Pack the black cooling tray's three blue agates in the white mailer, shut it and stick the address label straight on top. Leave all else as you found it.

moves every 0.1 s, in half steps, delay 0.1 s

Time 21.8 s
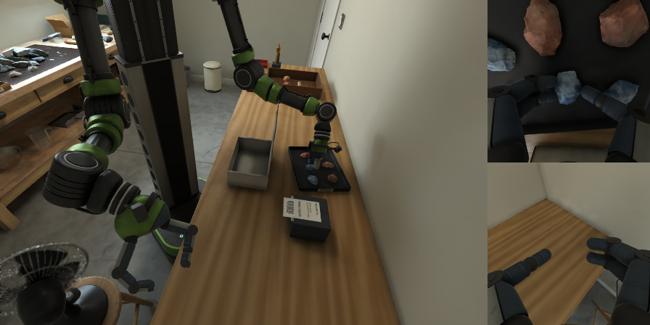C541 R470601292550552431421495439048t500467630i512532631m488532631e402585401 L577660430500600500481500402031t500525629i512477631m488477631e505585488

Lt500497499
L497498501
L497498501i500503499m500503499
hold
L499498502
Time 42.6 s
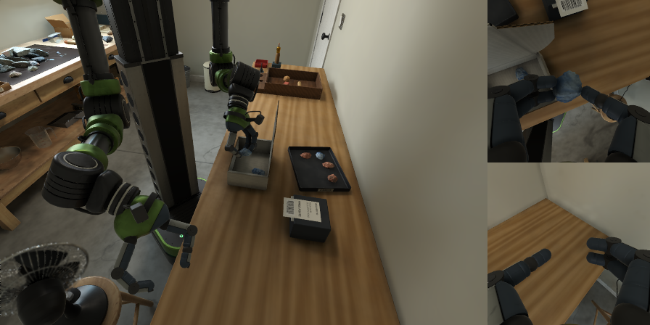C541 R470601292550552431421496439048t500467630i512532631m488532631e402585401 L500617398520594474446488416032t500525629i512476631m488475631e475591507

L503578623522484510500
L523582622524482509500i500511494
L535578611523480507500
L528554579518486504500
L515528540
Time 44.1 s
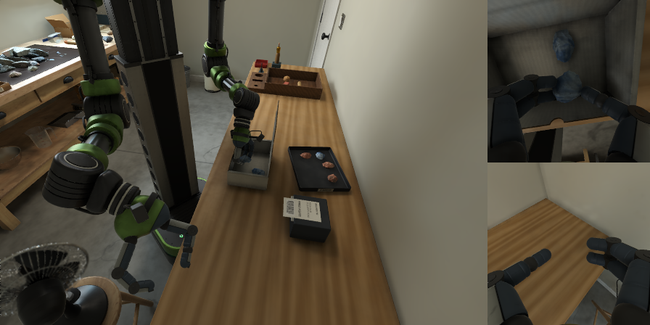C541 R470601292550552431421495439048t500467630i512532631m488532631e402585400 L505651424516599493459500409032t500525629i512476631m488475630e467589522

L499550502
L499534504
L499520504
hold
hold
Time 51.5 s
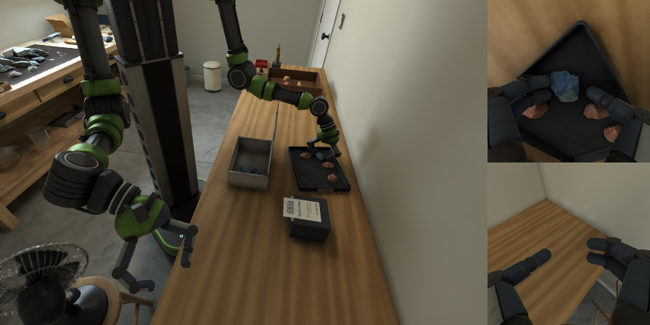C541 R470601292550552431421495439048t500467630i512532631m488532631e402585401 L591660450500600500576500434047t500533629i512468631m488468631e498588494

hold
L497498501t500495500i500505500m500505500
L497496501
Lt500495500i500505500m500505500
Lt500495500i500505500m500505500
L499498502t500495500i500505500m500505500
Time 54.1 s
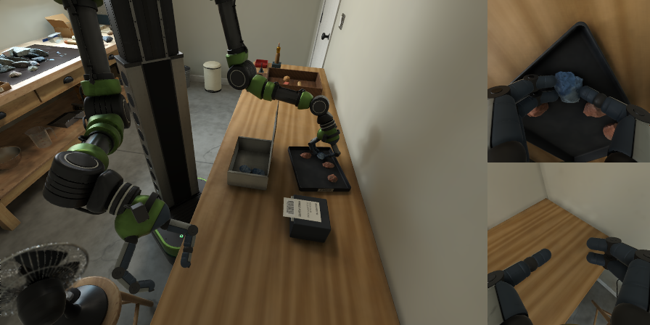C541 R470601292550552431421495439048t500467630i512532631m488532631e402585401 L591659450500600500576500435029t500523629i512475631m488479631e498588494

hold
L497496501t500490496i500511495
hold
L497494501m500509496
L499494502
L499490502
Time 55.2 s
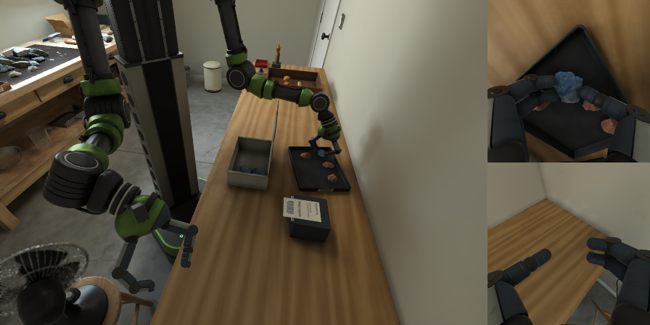C541 R470601292550552431421495439048t500467630i512532631m488532631e402585401 L590655451500600500576500435029t500523629i512475631m488479631e497588495

L500438500
L497442501
L497460501
hold
L499492502
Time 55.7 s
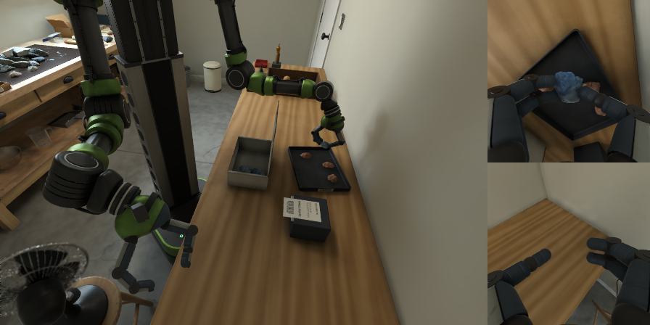C541 R470601292550552431421495439048t500467630i512532631m488532631e402585401 L590643450500600500576500435029t500523629i512475631m488479631e497588495

hold
hold
L480466467495510492500
L459434433492518482500
L443408408490524475500
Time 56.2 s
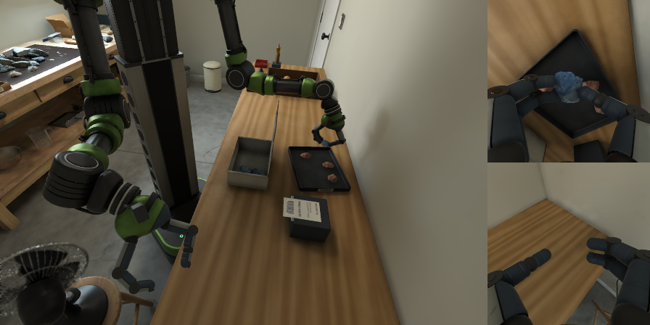C541 R470601292550552431421495439048t500467630i512532631m488532631e402585401 L590641449501600500575499434029t500523629i512475631m488479631e496589495

L436402403489526472500
L434400403488528474500
L433400404486528475500
L432402408487526478500
L429402411485526477500t500491497i500512494
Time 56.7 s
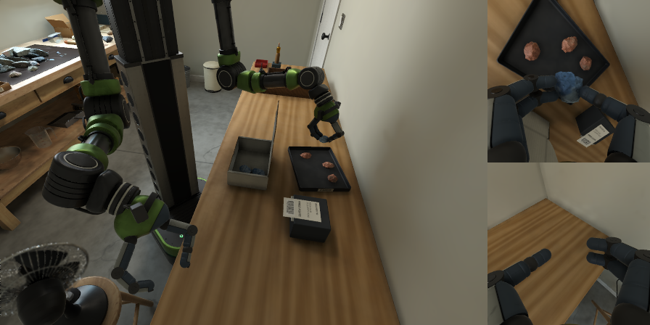C541 R470601292550552431421495439048t500467630i512532631m488532631e402585401 L576619426521597489557478420029t500523629i512475631m488479631e486590496

L423404415487526478500
L418404418484526479500
L412404422484526479500
L405408428484526481500t500491496i500506499m500506498
L398412436486526482500t500493497i500503501m500505499
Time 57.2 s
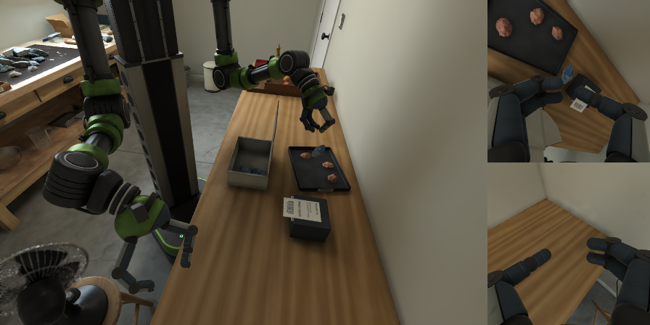C541 R470601292550552431421495439048t500467630i512532631m488532631e402585401 L559598407534590474536462415011t500515626i512486626m488487627e482591496

L405428451487524484500t500500504i500500505m500501504
L438454472t500501505i500500504m500501504
L471480491t500501505i500502503m500501503
Lt500497502i500504501m500504501
Lt500496500i500505500m500505500
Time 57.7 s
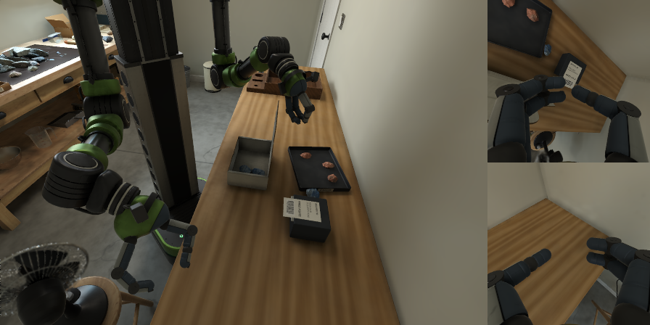C541 R470601292550552431421496439048t500467630i512532631m488532631e402585401 L545586399537585463521454414007t500512629i512487630m488489631e480591497

Lt500495500i500505500m500505500
L499498502t500495500i500505500m500504500
Lt500499499i500501499m500501499
Lt500495497i500504498m500505498
Lt500491494i500507496m500508496
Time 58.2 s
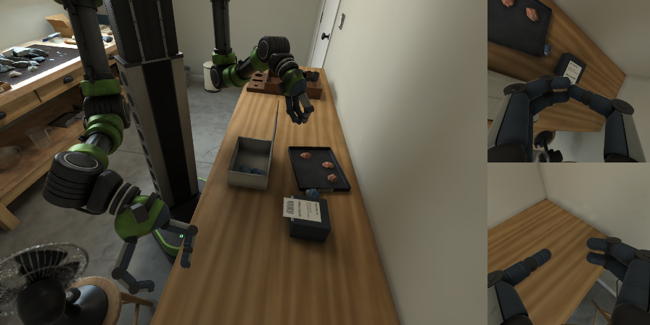C541 R470601292550552431421495439048t500467630i512532631m488532631e402585401 L545586399537585463521454414000t500506629i512494631m488495631e480591497

Lt500490494i500508496m500509496
Lt500494496i500505498m500506497
Lt500499500i500501500m500501499
Lt500501501i500499501m500499500
Lt500501501
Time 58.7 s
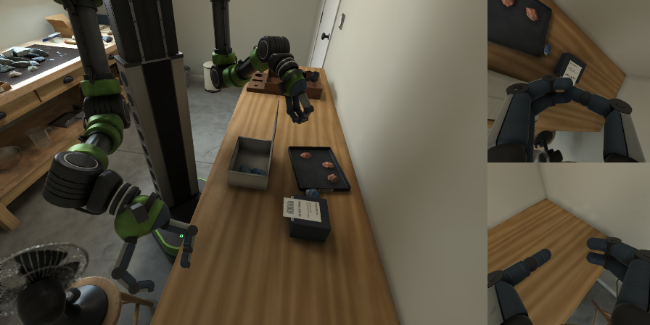C541 R470601292550552431421495439048t500467630i512532631m488532631e402585401 L545586399537585463521454414000t500504627i512497629m488498630e480591497

hold
hold
Lm500501500
Lt500499500
hold
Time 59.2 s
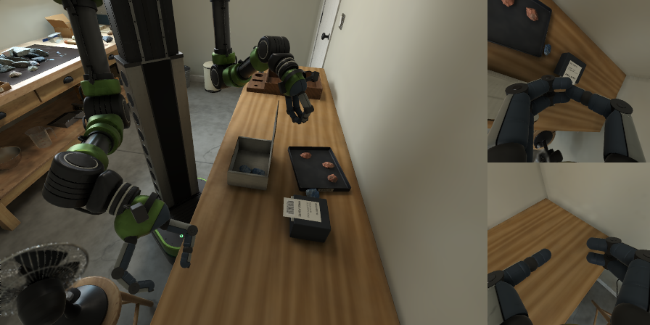C541 R470601292550552431421495439048t500467630i512532631m488532631e402585401 L545586399537585463521454414000t500505628i512495630m488496630e480591497

hold
hold
hold
hold
hold
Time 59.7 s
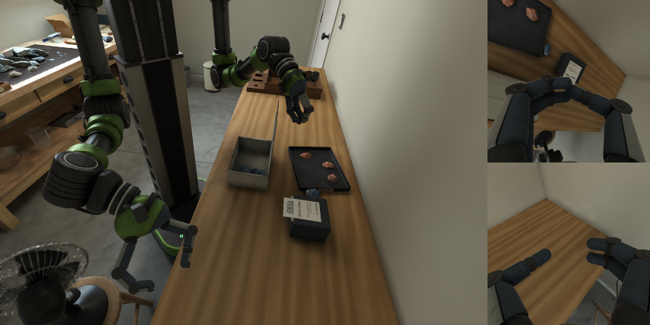C541 R470601292550552431421495439048t500467630i512532631m488532631e402585401 L545586399537585463521454414000t500505629i512495630m488496631e480591497

hold
hold
hold
hold
hold
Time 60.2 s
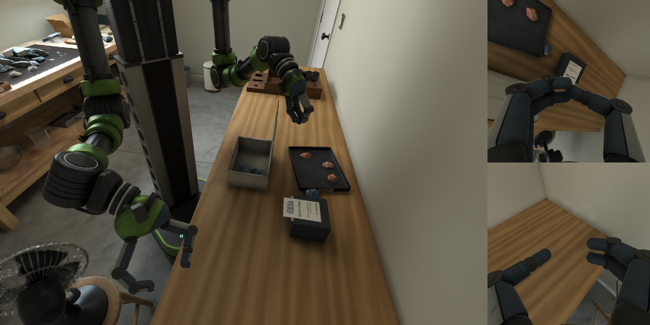C541 R470601292550552431421495439048t500467630i512532631m488532631e402585401 L545586399537585463521454414000t500505629i512495630m488496631e480591497

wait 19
R499494502 L499494504
R499480502e501482498 L499482504e501482498
R499462502e501464498 L499464502e501464498
R499444502e501448498 L499446502e501450496
R499438504e501446498 L499438502e504446495
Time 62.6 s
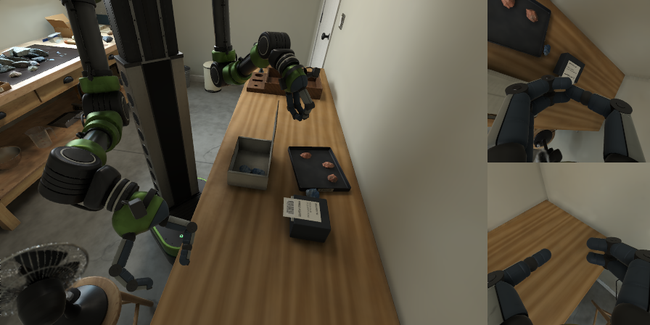C541 R470596292550552431421495439048t500467630i512532631m488532631e402581400 L545581398537585463521454414000t500505629i512495630m488496631e480586497

R499438504e501446496 L499438504e504446495
R499448504e501446498 L499448502e501448498
R499464502e500454500 L499466502e499454504
hold
hold
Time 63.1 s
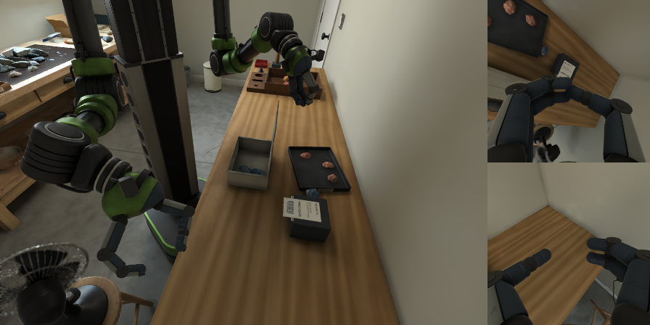C541 R470586292550552431421495439048t500467630i512532631m488532631e402570401 L545571398537585463521454414000t500505629i512495630m488496631e480576497

hold
hold
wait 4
B501499503
B503495511
B507489524
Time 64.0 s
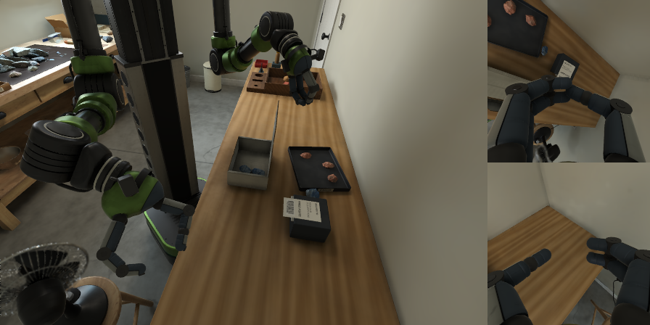C541 R471586292551552432421495438048t500467630i512532631m488532631e403570400 L545571399537585463522454414000t500505629i512495630m488496631e480576497

L500498500 B512483538
B516479550
B519475560
B521471568
B523469574
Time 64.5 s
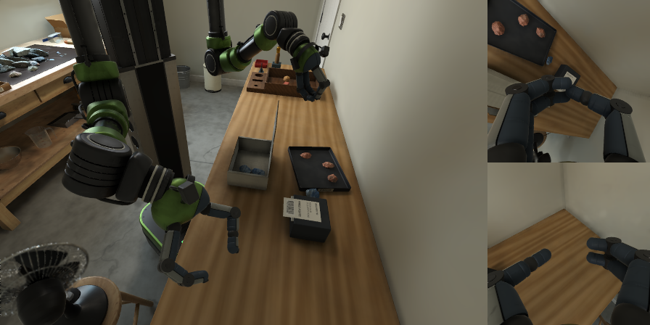C541 R496586290560552440431495427048t500467630i512532631m488532631e412570387 L554571407542585469534454418000t500505629i512495630m488496631e475576494

B524468576
B525469576
B524470573
B521472568
B518475560
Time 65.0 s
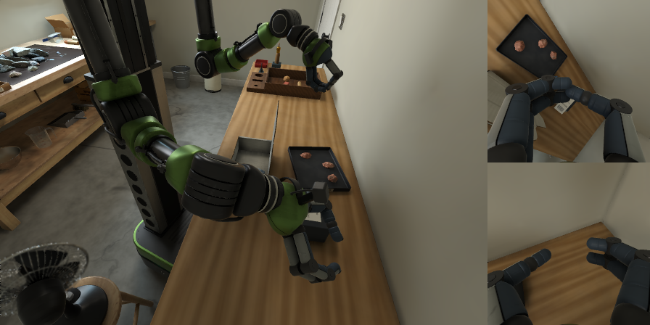C541 R543586297574552459454496411048t500467630i512532631m488532631e436570368 L566571426549585482555454431000t500505629i512495630m488496631e467576488

B515479550
B512484538
B507489525
B503495511
hold
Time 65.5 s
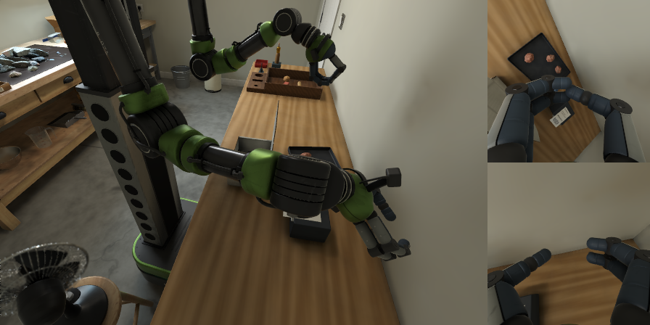C541 R570586308580553472469496405048t500467630i512532631m488532631e452570360 L572571438551585491566454441000t500505629i512495630m488496631e462576483

hold
B500500501
hold
hold
hold
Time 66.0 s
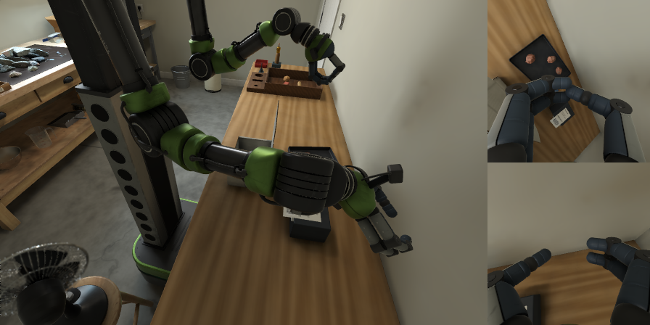C541 R571586309580552472470495405048t500467630i512532631m488532631e453570360 L571571440551585491566454441000t500505629i512495630m488496631e462576483

hold
hold
hold
hold
hold
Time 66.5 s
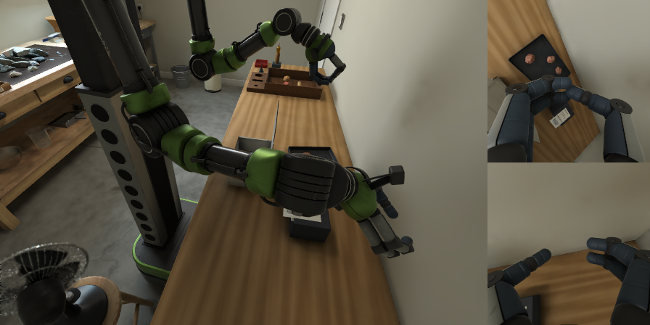C541 R571586309580552472470495405048t500467630i512532631m488532631e453570360 L572571439551585491566454441000t500505629i512495630m488496631e462576483

hold
hold
hold
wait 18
R496522545511508511500t500496505i500504505m500504505 L506520545518510503500t500502500i500498500m500498500
R492548589522516521500 L516542587538520506500t500513501i500488501m500488501
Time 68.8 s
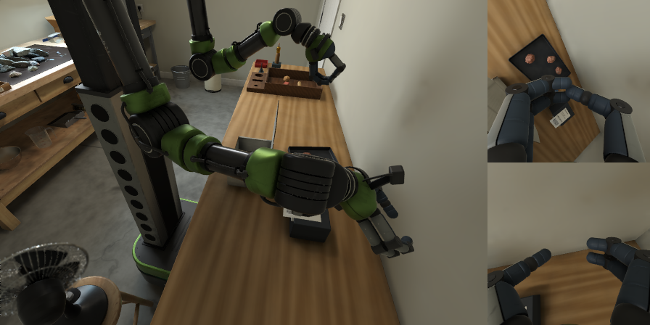C541 R571587310579554472469496405050t500466630i512533632m488533632e453571360 L572572441551586492566455439000t500505629i512495630m488496631e463576483

R491564625531524531500 L523558622552532509500t500521501i500479501m500476500
R492564636535530532500 L525560631555540508500t500524501i500476501m500480500
R495560637537534533500 L525560633551548506500t500518500i500482500m500481500
R495560637539538534500 L525562633545552504500m500490500
R496562635539540532500 L523562633537552503500
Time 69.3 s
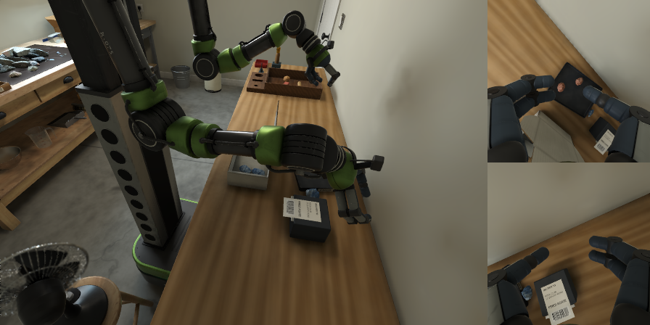C541 R569601338557578473448509415056t500463634i512536636m488536636e449573370 L577585468547588511545487411044t500531630i512470631m488471631e465576485

R496564635540542530500 L522558624529546502500
R497566633541544528500 L514540587519532501500
R498568630540546526500
R500574626540546526500 L500504513
R498580623538546525500
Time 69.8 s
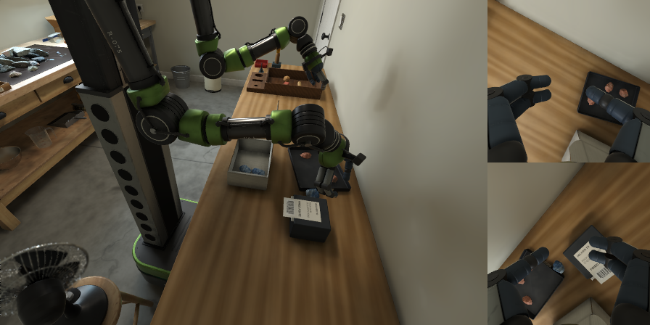C541 R568615364533593482423516438056t500463634i512536636m488536636e450573375 L580593485549586512524500403047t500533630i512468631m488469631e468575487

R499588617533544527500
R501596611528542528500
R502604601524536533500
R505606589520530533500
R502576558512518524500
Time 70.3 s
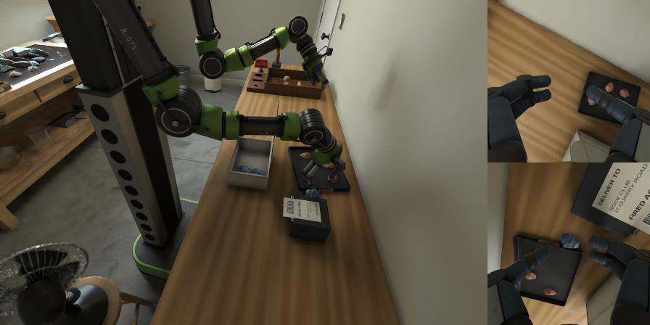C541 R568638390506600498405505470056t500463634i512536636m488536636e463569381 L580593485549586512524500403047t500533630i512468631m488469631e468575487

R499538530506510513500
hold
hold
hold
hold
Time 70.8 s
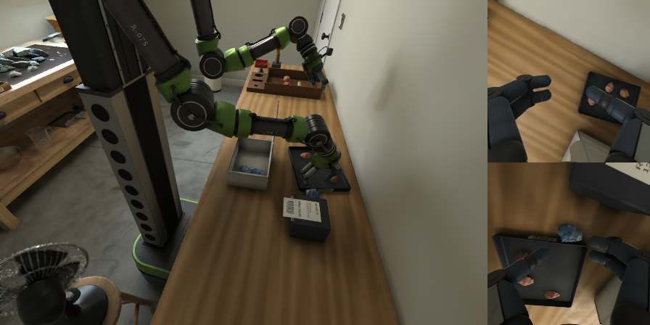C541 R568643394500600500403500475056t500463634i512536636m488536636e467567383 L580593485549586512524500403047t500533630i512468631m488469631e468575487

hold
R501498498 L499500497
hold
R499498497
hold
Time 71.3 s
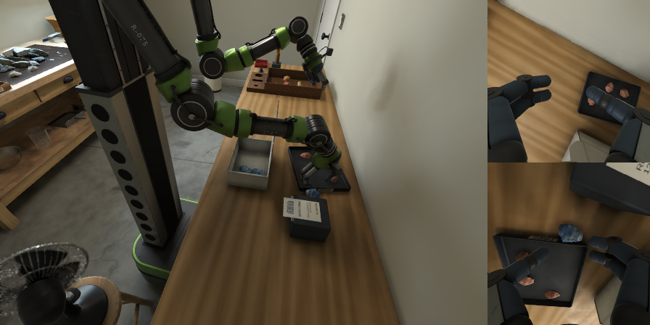C541 R569643394500600500403500474056t500463634i512536636m488536636e468567383 L580593485549586512524500403047t500533630i512468631m488469631e468575487

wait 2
Rt500505508i500492505m500492505
hold
Rt500502507i500494505m500494505
Rt500494505i500501504m500501504
Ri500504504m500504504
